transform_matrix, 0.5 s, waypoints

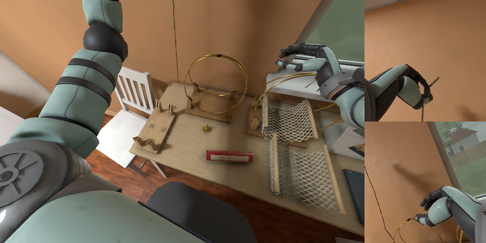R 527 -69 1160, 24 94 -23, 94 -17 28, 20, tips 13 23 105, 18 55 105, 3 56 106. L 661 288 1509, 86 -44 -24, -45 -46 -76, 0, tips 15 -33 91, 16 -43 92, 5 -38 53. Base. Head 24 49. Camera 131 32 1353, 50 27 -82, 40 -91 -5
right matrix: -0.227 0.944 0.240 0.527 0.286 -0.171 0.943 -0.069 0.931 0.283 -0.231 1.160; gripper: 0.020; thumb: 0.013 0.023 0.105; index: 0.018 0.055 0.105; middle: 0.003 0.056 0.106
left matrix: -0.226 -0.450 0.864 0.661 -0.768 -0.463 -0.443 0.288 0.599 -0.763 -0.241 1.509; gripper: 0.000; thumb: 0.015 -0.033 0.091; index: 0.016 -0.043 0.092; middle: 0.005 -0.038 0.053
base: 0.000 0.000 0.000
head: 0.416 0.851

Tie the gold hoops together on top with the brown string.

right index: 0.018 0.055 0.106
left matrix: -0.220 -0.397 0.891 0.723 -0.741 -0.526 -0.417 0.252 0.635 -0.752 -0.179 1.517; thumb: 0.016 -0.040 0.087; index: 0.018 -0.036 0.088
